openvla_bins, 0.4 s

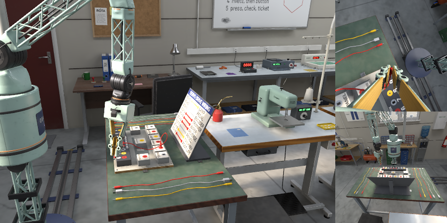R -253 191 1352, -14 97 22, -94 -20 27, 10. Base. Camera 1556, 0 -94 -34

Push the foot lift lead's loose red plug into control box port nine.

134 117 139 173 103 101 0 128 128 128
